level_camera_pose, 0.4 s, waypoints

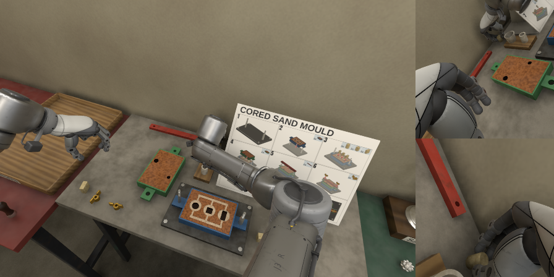R 90 676 596, 34 94 4, -10 -1 100, 14, tips 16 35 134, 26 65 135, 7 65 135, -11 44 67. L -303 539 423, 0 100 0, -75 0 -66, 50, tips 13 -17 135, 25 -86 136, 7 -79 134, -11 -44 71. Base. Camera 707, 5 73 68, 100 -7 0
R523669399534594504490499600014t500500500i500500500m500500500r500500500 L424635356500600500425500434050t500500500i500500500m500500500r500500500 B500500500

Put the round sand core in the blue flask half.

R523669399534594504490499600000t501511497i499493498m500496498r500501495 L424635356500600500425500434073t496526498i492473497m500533450
